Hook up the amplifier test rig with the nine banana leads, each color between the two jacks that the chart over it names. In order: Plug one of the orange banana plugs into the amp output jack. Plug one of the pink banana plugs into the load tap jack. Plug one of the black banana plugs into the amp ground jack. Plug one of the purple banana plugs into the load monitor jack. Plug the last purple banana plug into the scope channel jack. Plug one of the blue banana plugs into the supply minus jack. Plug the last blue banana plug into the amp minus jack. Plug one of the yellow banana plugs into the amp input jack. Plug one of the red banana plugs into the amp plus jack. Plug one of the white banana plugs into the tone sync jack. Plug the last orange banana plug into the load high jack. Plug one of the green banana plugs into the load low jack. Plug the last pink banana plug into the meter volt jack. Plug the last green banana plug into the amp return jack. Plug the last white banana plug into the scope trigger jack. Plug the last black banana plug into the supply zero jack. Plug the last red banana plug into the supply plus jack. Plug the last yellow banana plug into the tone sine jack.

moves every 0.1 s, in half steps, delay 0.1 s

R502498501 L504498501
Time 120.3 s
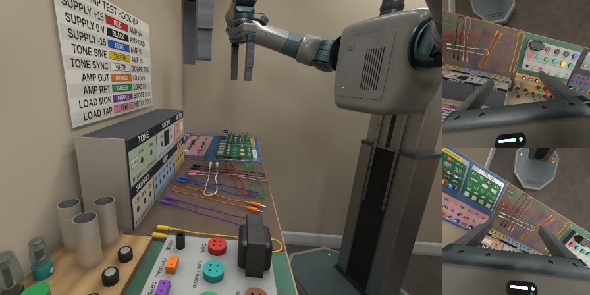C516 R518500475500600500528500404128e521439559 L487492369500600500528500404128e566445340

B501503498
B504511492
L502498499 B509522484
B514533476
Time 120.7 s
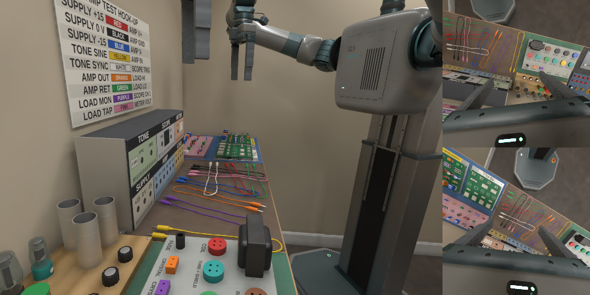C516 R518500475500600500527500404128e521439559 L486491369500600499527499404128e565445339

B519543469
B523551463
B525557458
B527560455
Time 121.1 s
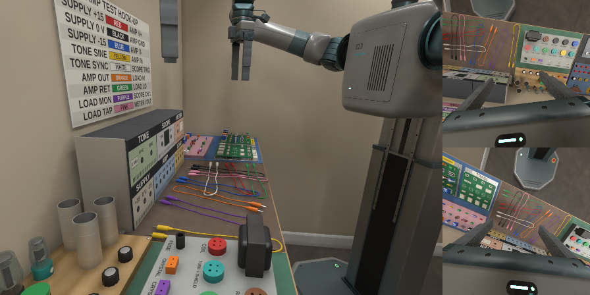C516 R516500466500600500518500402128e527439551 L474492363500600500518500402128e552445329

B528562453
R504498501 B528562453
B527560455
B525556458
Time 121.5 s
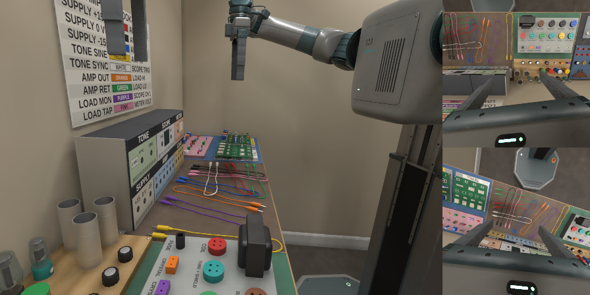C516 R513500456500600500505500400128e535439539 L458492360500600500504500400128e530445316

B522550463
B518542469
B514533476
B510522483
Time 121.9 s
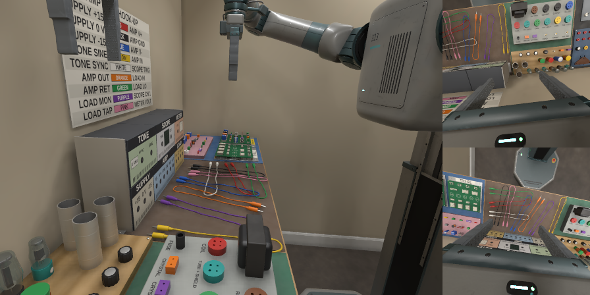C516 R509500448500600500495500400128e540439528 L445492358500600500494500400128e511445307

B505511491
hold
hold
hold
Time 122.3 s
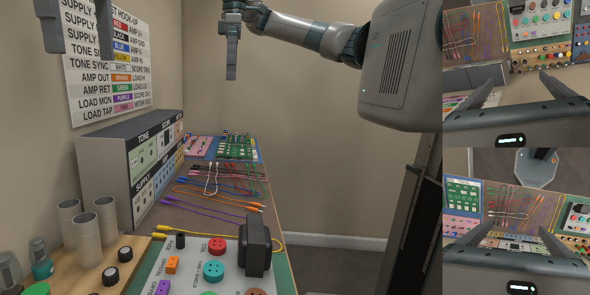C516 R508500447500600500492500400128e542439525 L442492359500600500492500400128e505445305

hold
hold
hold
hold
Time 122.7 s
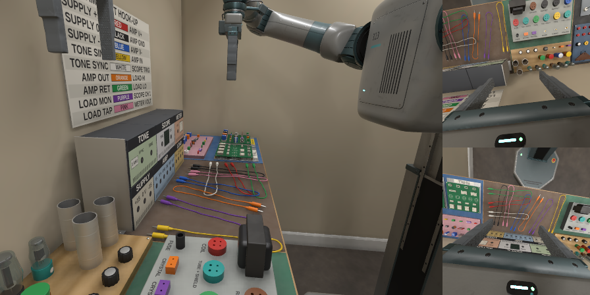C516 R508500447500600500492500400128e541439525 L442492359500600500492500400128e505445305

hold
R501512496500500506500 L515504492507502498500
R498530491501500513500 L526512480515504492500
R494558484502502523500 L544526460529508485500
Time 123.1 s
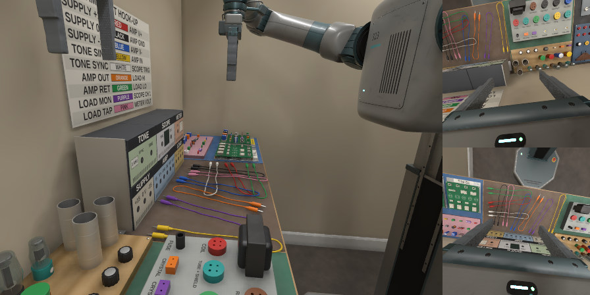C516 R508501447499600500492500400128e541439525 L443492359501600501491501400128e505445304

R492578475503502534500 L559536446539512480500
R490594470503502542500 L572544435548514476500
R490600468502500544500e471544484 L582544429551516475500
R491596471503500542500 L584544428553516473500
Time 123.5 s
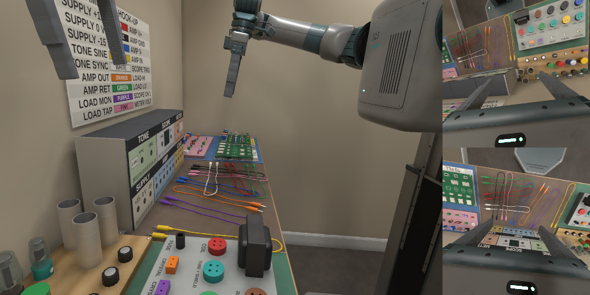C516 R506514444481598503491501400128e539444525 L452498350513597522486523404128e509453289

R492586475502500538500 L586542428556518472500
R495568480500500531500 L584542428556518472500
R496550484499500525500 L584540428554518471500
R499530489 L577536432549516474500
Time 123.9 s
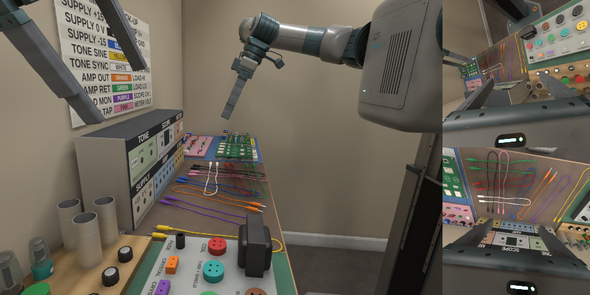C516 R505528440461592504491500400128e534451521 L465506338530583547484553417128e518467271

R501516496500500508500 L570532441544514477500
L557524451536510481500e529544469
L543518464527508485500
L527510478517506490500
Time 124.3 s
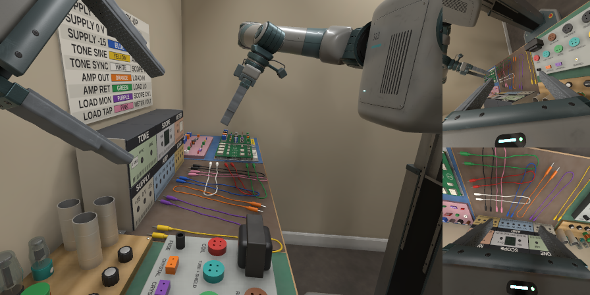C516 R505531439456590504491500400128e531455519 L475511328544565562486574434128e526479261

L515504490
hold
hold
hold
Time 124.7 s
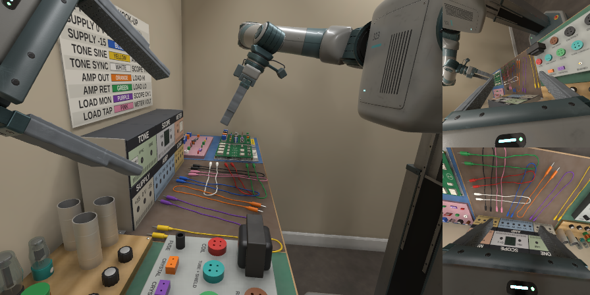C516 R505531439457590504491500400128e531455519 L477512326547559565487578438128e528481260

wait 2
R504498501 L505496504
R504496501
hold
L503496503
R503498503 L503496503
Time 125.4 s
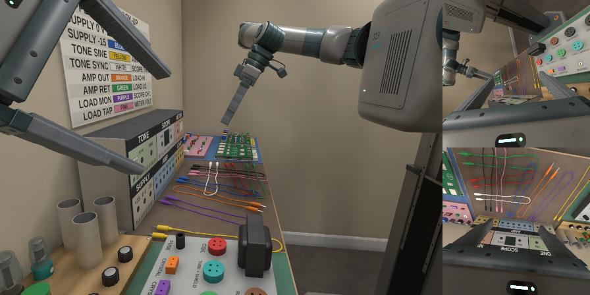C516 R505531439457590504491500400128e531455519 L478512326547560565487577438128e528481260

hold
hold
hold
L501498502498500501500
L499498504495498503500
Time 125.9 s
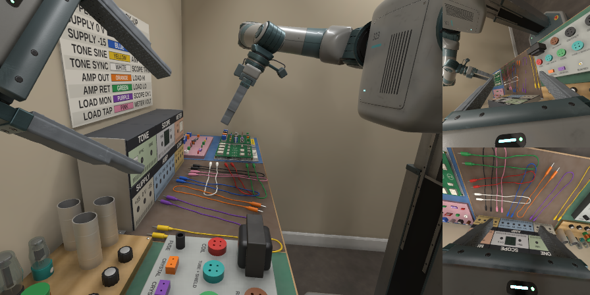C516 R505531439457590504491500400128e531455520 L478512326547560565487577438128e528481260

L495498505490496506500e495480503
L492500506487496509500e493468502
L486500505482494512500e498456499
Re500502500 L485500502479492515500e501448498
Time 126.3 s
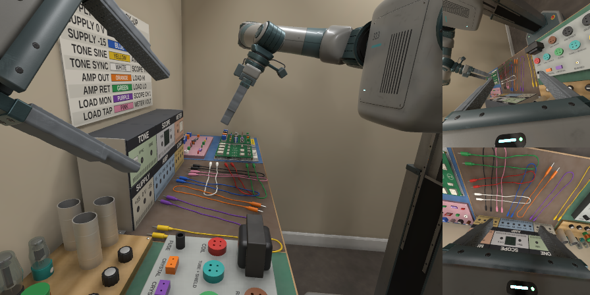C516 R505531439457590504491500400128e531455520 L476512326545564562486574434128e528478259

L482500499477490516500e503442497
L479502492476490520500e508434494
L478504488473488522500e512430493
L477504479473488522500e517430492
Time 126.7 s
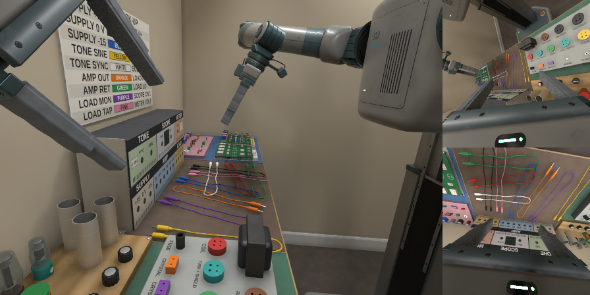C516 R505531439457590504491500400128e531455520 L473513326535576555483563424128e529469258

L478504473473486522500e521428491
L480504467475486522500e524432490
L483504462477486523500e526436488
L484502460479488523500e528440489
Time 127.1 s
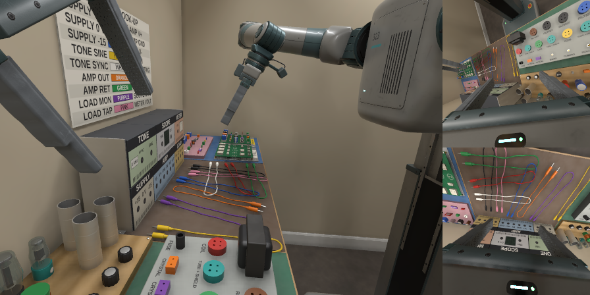C516 R505531439457590504491500400128e532455520 L469514322521586546482549415128e533458256

L486502459482488522500e530444490
L490502460483490518500e529450491
L494502463485490517500e525458492
L496500468488492513500e522466494
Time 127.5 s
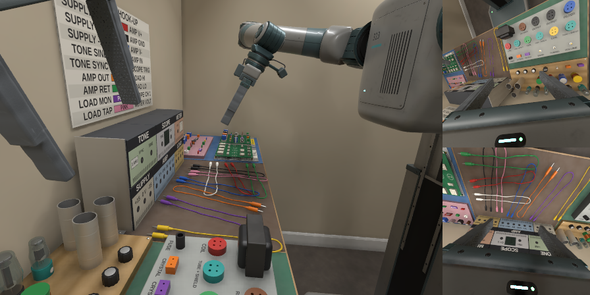C516 R505531439457590504491500400128e531455520 L466515315508592538483538409128e538448253

L497500474490494512500e518474495
L501498482e511482499
L501498490496498505500e504488501
hold
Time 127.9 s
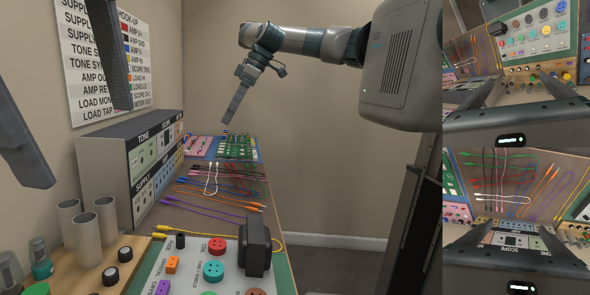C516 R505531439457590504491500400128e532455520 L466515310501594533484533407128e542443252

hold
hold
R505506497500514500460
R508512494500530500460
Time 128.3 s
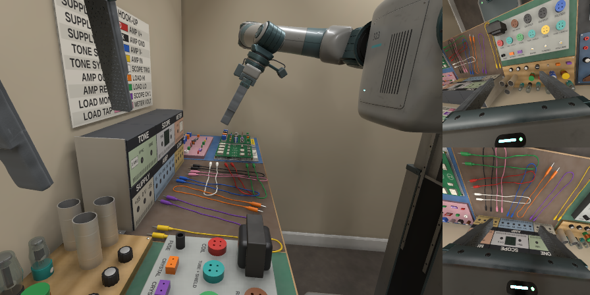C516 R505531439457590504491500400126e531455520 L466515310500594533484533407128e543442252

R511520491501550498460
R512526487499566498460e445518414
R514532485499578498460e443522407
R517534482499584498472e445526406
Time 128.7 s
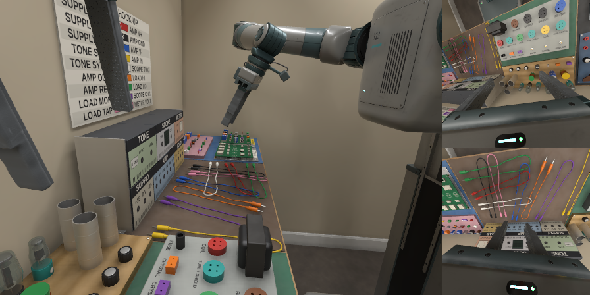C516 R506534437460591515464500407034e525457511 L466515310500594533484532407128e543442252

R519534483499586498500e453512406
R522534481497586497500e463500415
R522534481496586499500e470504427
R522532481496586499500e476514437
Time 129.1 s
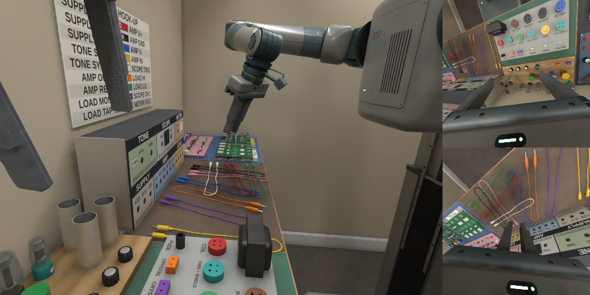C516 R509540434473591531425500434020e517459496 L465515310500594533484532407128e543442252

R522534479496586499500e480504445
R520534479496586499500e483508448
R521534477496586499500e486516459
R522532473496586499500e489528472
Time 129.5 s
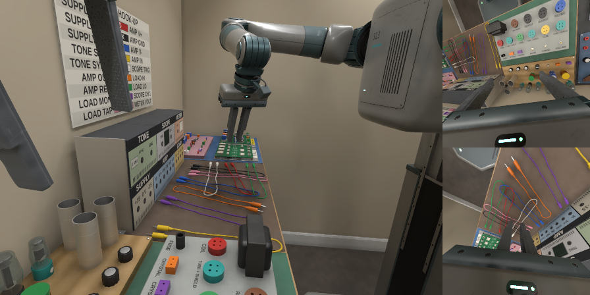C516 R512546430491592538403500477020e513459487 L466515310500594533484532407128e543442252

R522534473496586501500
R522534473496586501500
R521534470496586501500
R521534470496586501500
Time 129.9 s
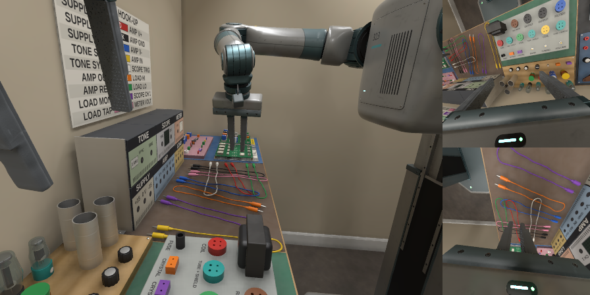C516 R515551425509593536403500525020e511464483 L465515310500594533484533407128e543443252

R519534470496586501500
R519534468497586503500
R517534467497586503500
R517534467497586503500e507548521
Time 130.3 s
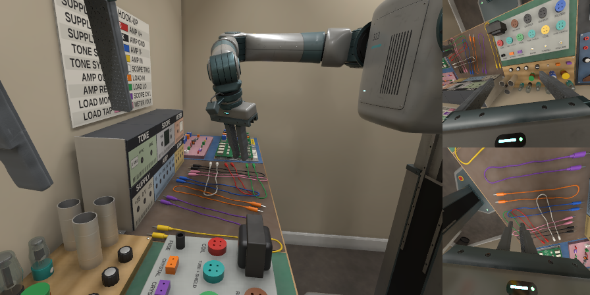C516 R517557420524593526426500568020e511471484 L465515310500594533484533407128e543443252

R515534467497586503500e510552525
R515534467497586503500e511546528
R513534466499586504500
R513534466499586504500
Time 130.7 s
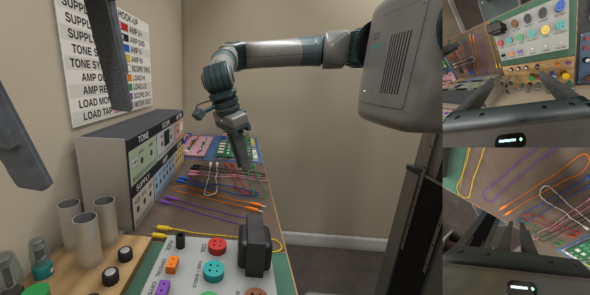C516 R519563414532594512466500594020e513478487 L465515310500594533484533407128e543442252

R511534466499586504500
R511534466499586504500
R509530469499578504500
R507526475499568502500
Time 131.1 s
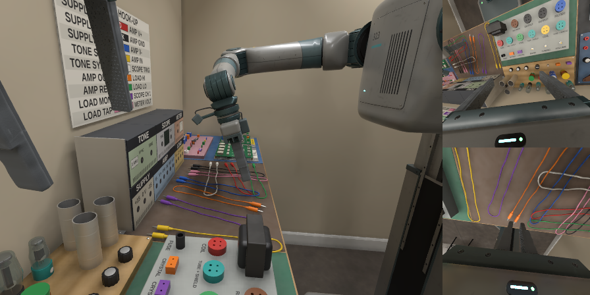C516 R521569409532595496514500599020e515484492 L466515310500594533484533407128e543442252

R505518481499552502500
R506512487499534502500
R504506493499520502500
hold
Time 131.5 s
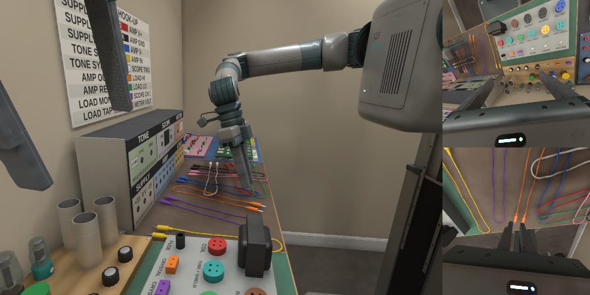C516 R522572405528595487541500591020e516487495 L466515310500594533484533407128e543443252

R502500501500504500500
hold
hold
R506520500
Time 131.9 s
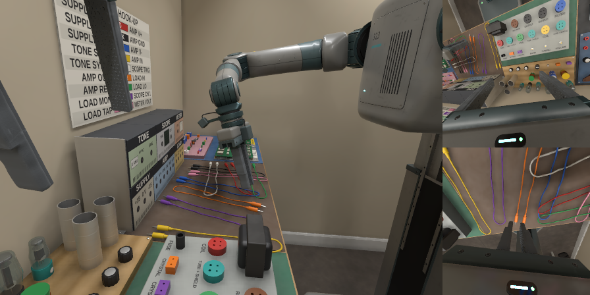C516 R522572405528595487544500590020e517488496 L466515310500594533484533407128e543443252

R513540497
R518564497
R518572495
R515568498
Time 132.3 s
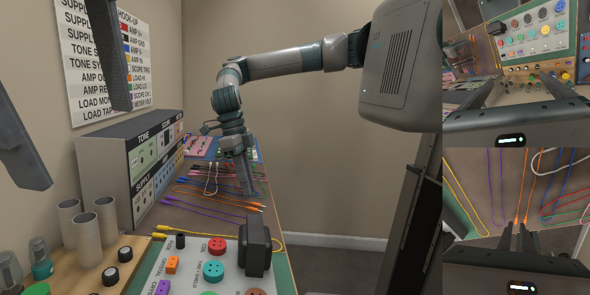C516 R523579404528595487544500590020e517491495 L466515310500594533484533407128e543443252

R511556499499500502500
R509538498
R506528500
R506516500
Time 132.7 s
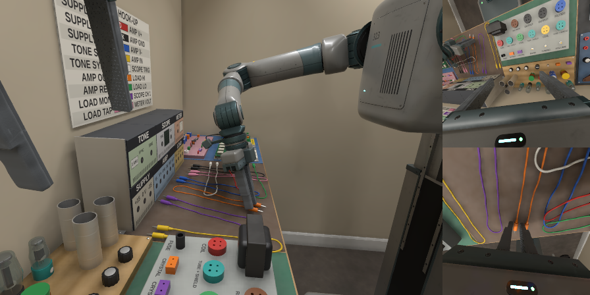C516 R525588404528595487544500590020e518498493 L466515310500594533484533407128e543442252

Re498500493
hold
R502500501
hold
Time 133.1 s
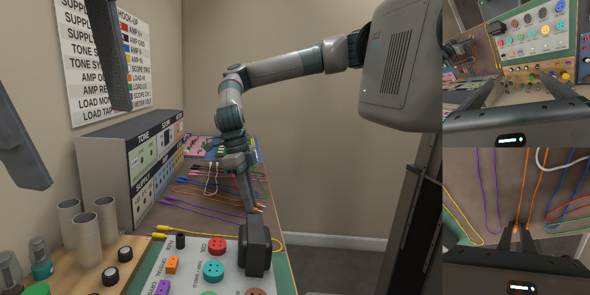C516 R525590403527595487544500590020e518499493 L466515310500594533484533407128e543442252

hold
R501498502500500500480
hold
hold
hold
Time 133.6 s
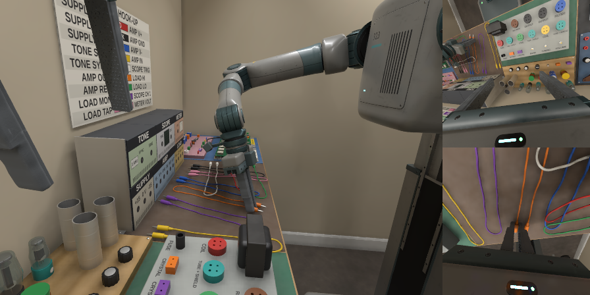C516 R525590403527595487544500590010e518498492 L466515310500594533484533407128e543442252

R499488504500498500500
R492468508500496500500
R483456516500484500500
R476458527500470500500
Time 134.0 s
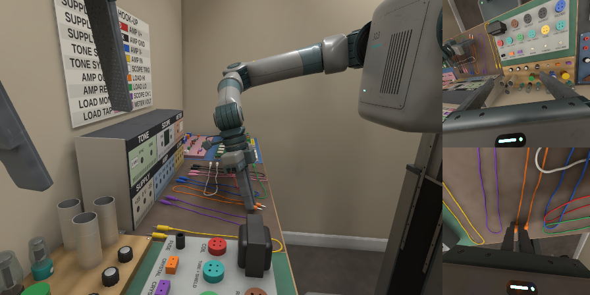C516 R524587404528595487543500591010e518497493 L466515310500594533484533407128e543442252

R474470532500456500500
R474482534500450500500
R476490535500448500500
R475496537502448501500
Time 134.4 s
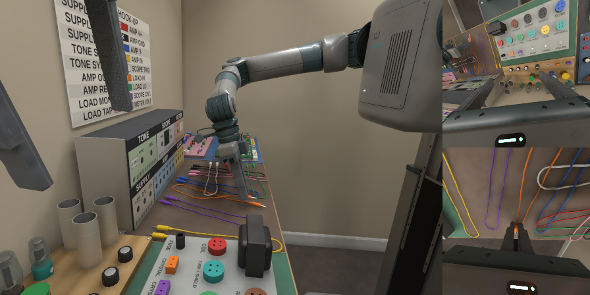C516 R520583409530595494521500598010e516493493 L466515310500594533484533407128e543442252

R475498537502448501500
R473498536502448501500
R474496534500446500500
R474496534500446500500
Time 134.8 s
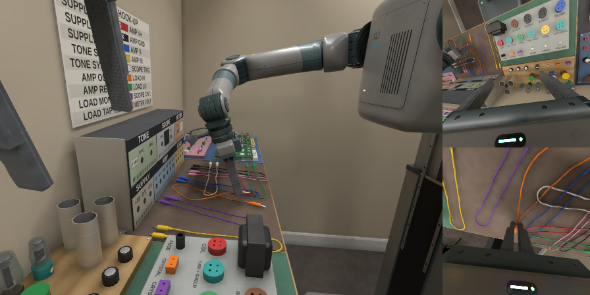C516 R516583415531595503491499600010e515491491 L466515310500594533484533407128e543442252

R474496534500446500500
R474496534499448502500
R474496534499448502500
R474496534500448500500
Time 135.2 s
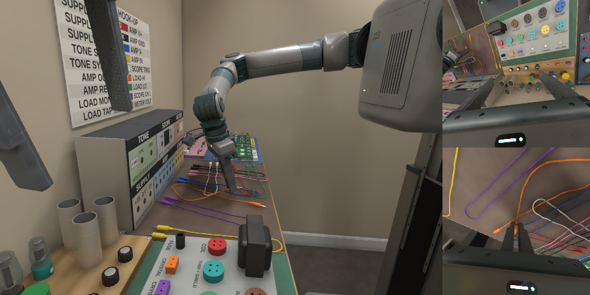C516 R511582420528595512462500593010e514489489 L466515310500594533484533407128e543442252

R471498536502448501500e493480488
R472498534502448501500
R472496534502448501500
R472496534500448500500
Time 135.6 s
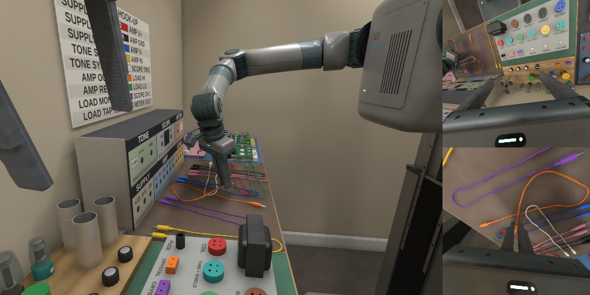C516 R506582425524595520437499578010e513486488 L466515310500594533484533407128e543442252

R470496533500446500500
R472498534500446500500
R472496534500446500500
R473496532500448500500
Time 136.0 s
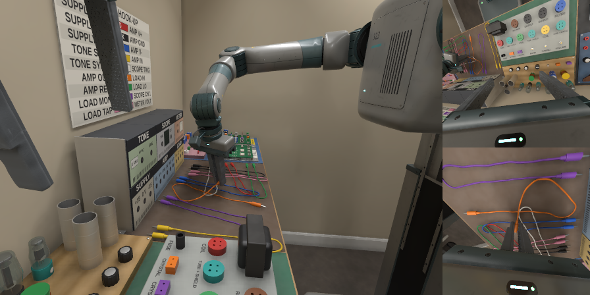C516 R502582431517595526417500555010e513484488 L466515310500594533484533407128e543442252

R471496531500448500500
R471496531500448500500
R470496533499448502500
R471496531499448502500
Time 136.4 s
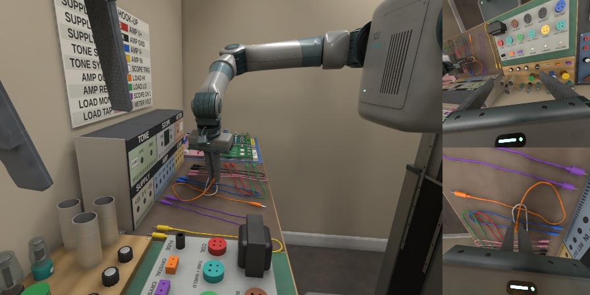C516 R497581436509595530404500528010e513481489 L466515310500594533484533407128e543442252

R471496531500448500500
R469496529500448500500
R469498531502448501500
R471498529500448500500e507482521
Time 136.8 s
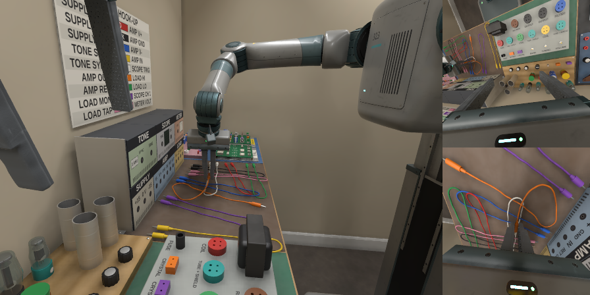C516 R492581440500595531400500499010e514479492 L466515310500594533484533407128e543442252

R471498529500446500500e507478521
R471496529500446500500
R469496529500448500500
R469496529500448500500
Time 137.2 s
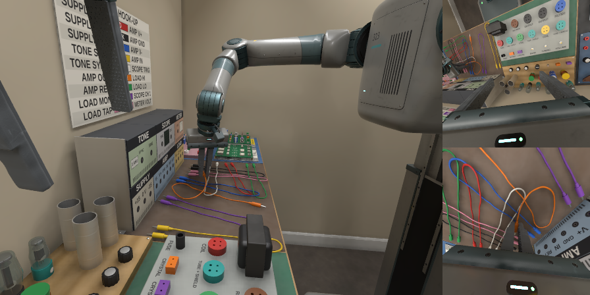C516 R487581445490595530405500469010e516476496 L466515310500594533484533407128e543443251

R470496527499448502500
R472496527499448502500
R472496527499448502500
R472496527500448500500
